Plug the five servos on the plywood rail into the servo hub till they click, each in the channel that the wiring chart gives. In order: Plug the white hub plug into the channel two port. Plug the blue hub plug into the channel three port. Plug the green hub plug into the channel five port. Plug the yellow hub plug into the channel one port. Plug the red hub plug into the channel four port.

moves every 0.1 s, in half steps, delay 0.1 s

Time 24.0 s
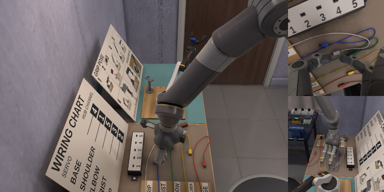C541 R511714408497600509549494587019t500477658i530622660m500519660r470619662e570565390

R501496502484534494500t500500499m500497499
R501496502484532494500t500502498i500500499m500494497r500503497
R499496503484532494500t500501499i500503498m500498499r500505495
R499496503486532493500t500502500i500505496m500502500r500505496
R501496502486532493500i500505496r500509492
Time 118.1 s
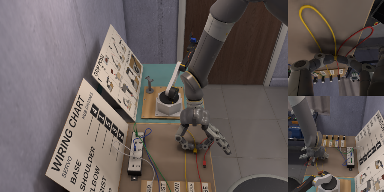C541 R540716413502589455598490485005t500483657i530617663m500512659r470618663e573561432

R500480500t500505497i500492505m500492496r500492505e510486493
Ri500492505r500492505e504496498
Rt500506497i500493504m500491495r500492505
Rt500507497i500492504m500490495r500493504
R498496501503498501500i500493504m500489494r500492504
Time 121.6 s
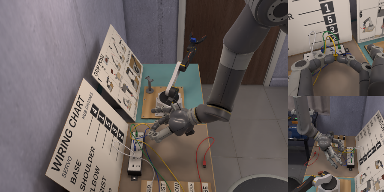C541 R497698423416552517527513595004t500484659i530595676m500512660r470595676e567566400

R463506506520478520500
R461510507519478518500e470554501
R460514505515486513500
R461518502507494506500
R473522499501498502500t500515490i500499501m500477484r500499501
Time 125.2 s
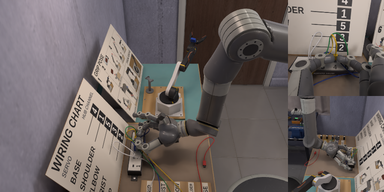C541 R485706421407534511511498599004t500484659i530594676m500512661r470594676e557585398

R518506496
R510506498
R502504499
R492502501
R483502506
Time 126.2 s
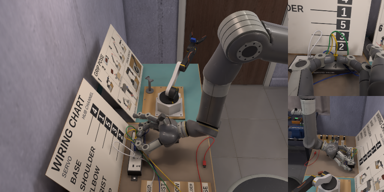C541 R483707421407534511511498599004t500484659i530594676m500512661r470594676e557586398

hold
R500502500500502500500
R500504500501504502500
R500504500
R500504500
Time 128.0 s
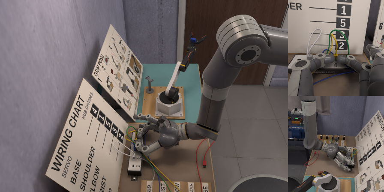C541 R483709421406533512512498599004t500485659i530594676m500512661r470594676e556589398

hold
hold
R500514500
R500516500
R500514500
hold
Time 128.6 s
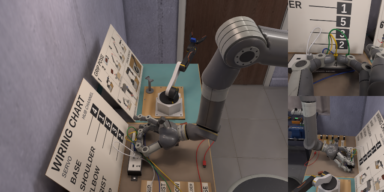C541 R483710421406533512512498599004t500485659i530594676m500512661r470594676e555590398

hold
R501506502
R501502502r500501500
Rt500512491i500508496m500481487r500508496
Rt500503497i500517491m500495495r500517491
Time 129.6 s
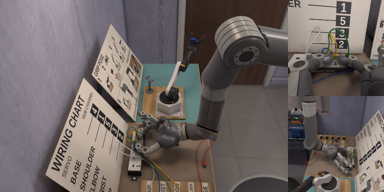C541 R484710421407534513513498599014t500481658i530619661m500518660r470621660e556590398

R502496499t500496500i500504497m500501500
R514482498t500496500r500505496
R527468497497502499500r500505496
R525470497490508492500t500500501e522446495
R515478500481514482500e529436496
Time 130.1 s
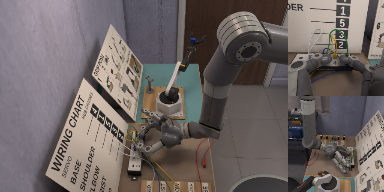C541 R487706421407535513514500599020t500477657i530625657m500519660r470623658e558582397

R509484500475518478500t500502500
R507484501475520478500
R505486502477518478500t500501500
R504486500475518478500
R504486498476518480500
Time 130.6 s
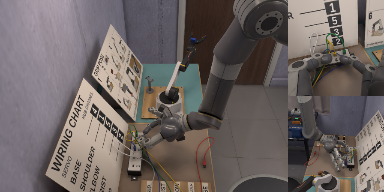C541 R490702421419555518532518593018t500478658i530625657m500519660r470625657e567566401

R503486501476518480500
R502488499475518478500
R503488501477518478500
R501488502477518478500
R500488500475520478500
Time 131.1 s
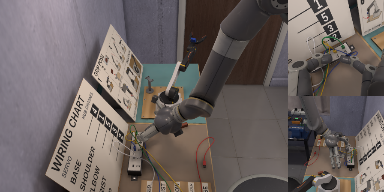C541 R491699421434573516553530580018t500478658i530625657m500519660r470625657e574556406

R500488500476520480500
R502488499476520480500
R500488500476520480500
R499488503478518479500
R499488503477518478500
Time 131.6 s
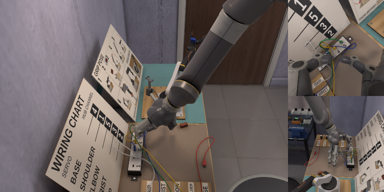C541 R492696421451587509573535559018t500478658i530625657m500519660r470625657e577552409

R498488501477520478500
R496490502478520479500
R496490500478520479500e491510513
R496490502478520479500e490512516
R495490504478520479500
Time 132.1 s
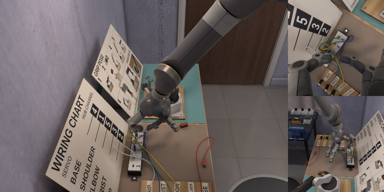C541 R491693420470595496588530536018t500478658i530625657m500519660r470625657e576554410

R494490501477520478500
R491490500477520478500
R489492500478520479500
R488492503478520479500
R489494500477520478500
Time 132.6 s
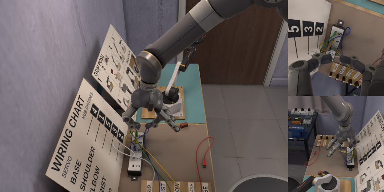C541 R489690420487597480598516512018t500478658i530625657m500520660r470625657e570560415

R487494501477520478500
R483494501478518479500
R481494502478516481500
R477500502486510489500
R473504503
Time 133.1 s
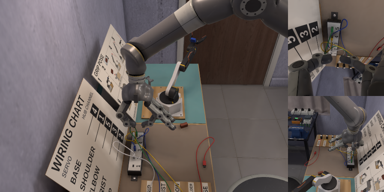C541 R485689420500592462600497494018t500478658i530625657m500520660r470625657e563572421

R482504499
R494502501500500500500
hold
hold
hold
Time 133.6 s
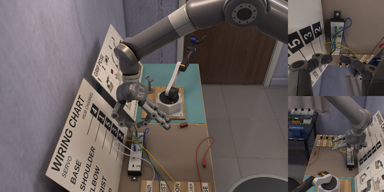C541 R482689420501592461600496493018t500478658i530625657m500520660r470625657e562574422

R491504504
R483510510
R485518511
R493524508
R500528504
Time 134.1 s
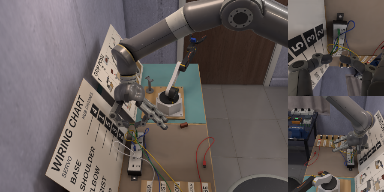C541 R479692422501592461600496493018t500478658i530625657m500519660r470625657e560579423

R503530501
R507530501
R511528500
R511526500
R511526500
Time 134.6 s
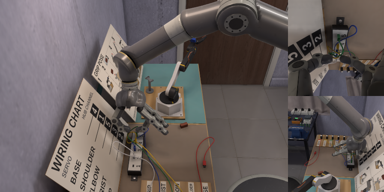C541 R481700422501592461600496493018t500478658i530625657m500519660r470625657e558582423

R508528499
R505528498
R505530496
R504530494
R503526492
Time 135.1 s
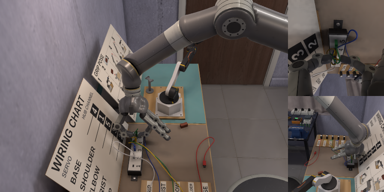C541 R482707422501592461600496493018t500478658i530625657m500519660r470625657e557585424

R500522491
hold
R501504497
hold
hold
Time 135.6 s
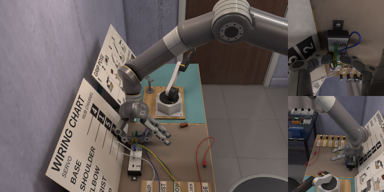C541 R483712420501592461600496493018t500478658i530625657m500520660r470625657e556587423

Rt500501500
hold
Rt500504500m500496500
R498500501t500504500m500495500
R496500502t500504500
R498502501t500504500m500495500
Rm500495500
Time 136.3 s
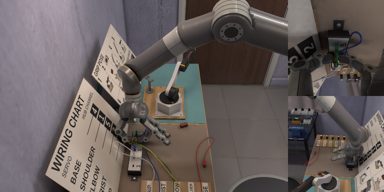C541 R482712420501592461600496493009t500482658i530625657m500514660r470625657e556588423

Rt500503500m500495500
Rt500501500m500501500
Rt500503498i500498502m500494496r500499501
Rt500509495i500493506m500485491r500496504
Rt500514492i500493506m500477485r500492507
Rt500515491i500492506m500476484r500492507
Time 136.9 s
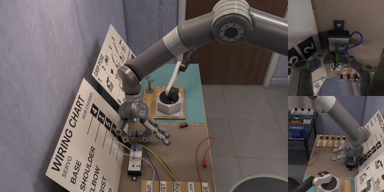C541 R482712420501592461600496493004t500484657i530623659m500511659r470624658e556588423

Ri500492506m500477485r500492507
Rt500514492i500492506r500491506
Ri500492505m500476484r500493505
Ri500492505r500496503
Rt500513494i500492505
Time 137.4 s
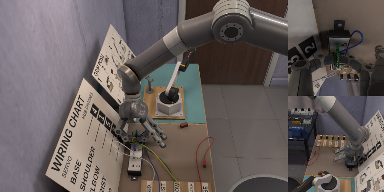C541 R482711421500592461600497493003t500486655i530609669m500512660r470607671e556588423

Ri500492505
Ri500492504
hold
Ri500496502
Ri500496502
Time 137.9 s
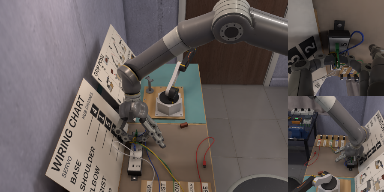C541 R482711421500592461600497493002t500486654i530598675m500512661r470608670e556588423

R504504498
Rt500508497i500503498m500481487r500503498
Rt500497501i500516491m500497494r500505496
Rt500487505i500521488m500511499r500513490
Rt500486505i500520487m500514499r500512490
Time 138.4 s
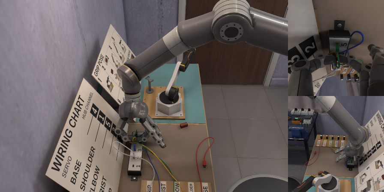C541 R482711421501592461600496493005t500484655i530605671m500513660r470610669e556588423

Rt500486503i500514489m500516501r500512491
Rt500490501i500506495m500507501r500509492
Rt500493500i500505496r500505496
Ri500505496r500503497
R498498501t500499500i500504496m500499500r500501499
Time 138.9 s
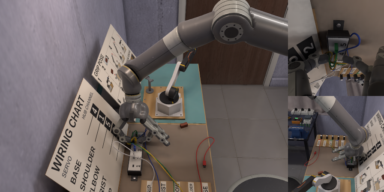C541 R482712420501592461600496493034t500469658i530621660m500527660r470624658e556588423

Rt500503500i500503497
R494494501t500504500i500503497
R491490500i500505496
R494484501
R496480502i500503497
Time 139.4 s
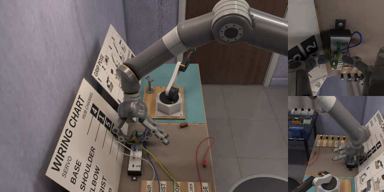C541 R481710420501592461600496493031t500471658i530623658m500526660r470624657e556588423

R496484502
hold
hold
R503498501t500502500m500498500
R506494504t500505500m500495500
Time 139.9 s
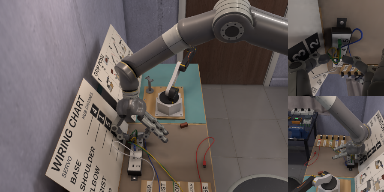C541 R480708421501592461600496493031t500472658i530625657m500526660r470624657e557586423

R509494505
R510498502t500504500m500495500
R511500500t500503500m500495500
R511500500t500503500
R508504499t500503500m500498500
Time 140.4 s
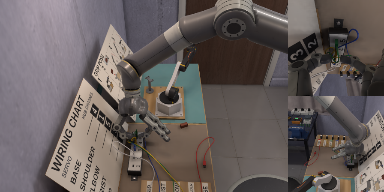C541 R483707421501592461600496493019t500477658i530625657m500519660r470624657e558584423

R504510500t500501499i500499501m500497499
R500512500t500503498i500494505m500493497r500495504
R499510498t500501499i500500501m500498499r500501500
R497508499t500501500i500501499m500502501
R497508499
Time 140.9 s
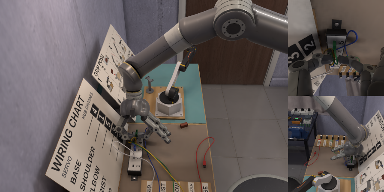C541 R483709421501592461600496493011t500479657i530622659m500514658r470622659e557585423

hold
hold
hold
R500502500t500505500m500495500
R497504499
R496504500m500495500
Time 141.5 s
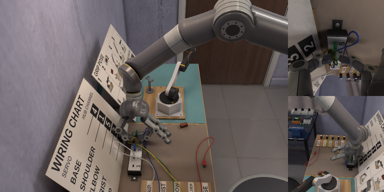C541 R483710421501592461600496493010t500482657i530624657m500515660r470624657e557586423

R497504499t500498500m500495500
Rt500497501m500499500
R500502500t500504498i500498502m500491495r500497502
Rt500511495i500493506m500483490r500494505
Rt500516491m500477484r500492506
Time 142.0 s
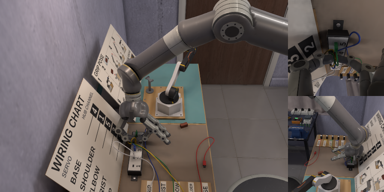C541 R482711421501592461600496493004t500483657i530623658m500510659r470623658e556587423

Rt500515492i500492506m500478485r500492506
Ri500492506r500492506
Ri500492506m500477485r500492505
Ri500492505r500492505
R500498500t500514492i500492505r500492505
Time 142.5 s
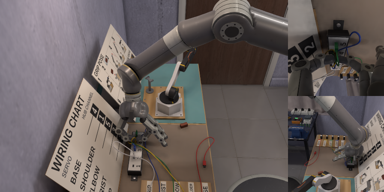C541 R482711421501592461600496493002t500485657i530611668m500510659r470611667e556587423

R500488500i500492505r500493504
R503478501t500515492i500492505r500493504
R517472499t500515491i500493504m500476484r500494504
R534474498r500495503
R544486495t500515491r500494503
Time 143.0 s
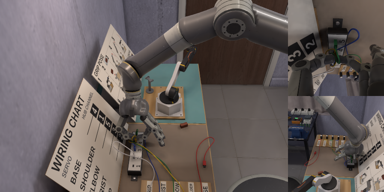C541 R485706421500592461600497493001t500485657i530600674m500510660r470601673e559581422

R549492496e520460504
R550490493i500498501r500496502e522458505
R547482492
R540480491
R531484490
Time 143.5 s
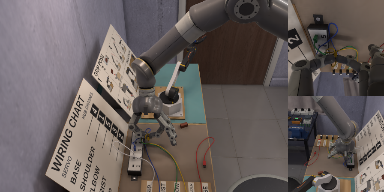C541 R497703419500592461600497493001t500485657i530597676m500510660r470595676e565569423

R517492494
R506496499
hold
hold
R497498479
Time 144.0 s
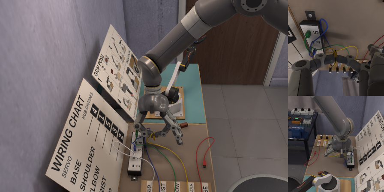C541 R501701418501592461600496493001t500485657i530597676m500510660r470594676e566567422

R493496455
R488494435
R486494425
R482492422
R476494427
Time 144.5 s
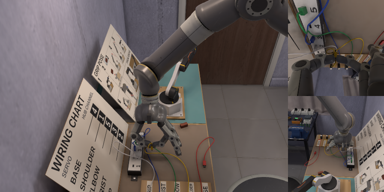C541 R497699401501592461600496493001t500485657i530597676m500510660r470594676e566567413

R455500448
R435508472
R435518492
R446526502
R467526504
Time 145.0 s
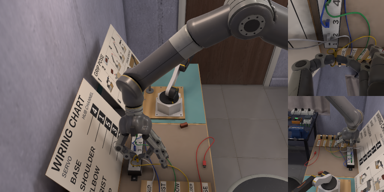C541 R483703393502592461600495493001t500485657i530597676m500510660r470594676e559579408

R485524505
R495514502
R498504501
hold
hold
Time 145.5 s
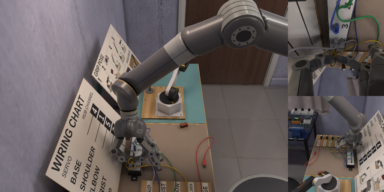C541 R480706394501592461600496493001t500485657i530597676m500510660r470594676e557582409

R500504500505498502500
R502510499508496503500
R501512497
R500510500502500499500
R500508500
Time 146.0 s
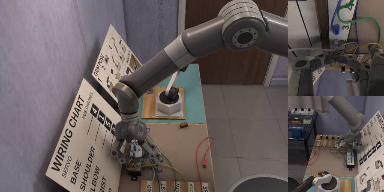C541 R480708394500593464600498495001t500485657i530597676m500510660r470594676e557583407

R502506499
hold
R500504500
hold
hold
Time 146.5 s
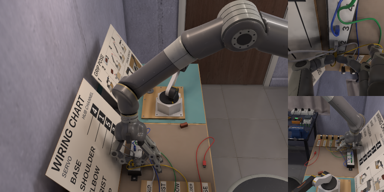C541 R480709394501593464600497494001t500486657i530597676m500510660r470594676e557583407

R500512500
R500520500
R500522500
R501522502
R503518501
R502520499
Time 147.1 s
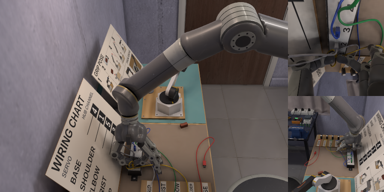C541 R480711394500593464600497494001t500486657i530597676m500510659r470594676e556585407

hold
hold
R502508499
R503498501
R502496499
hold
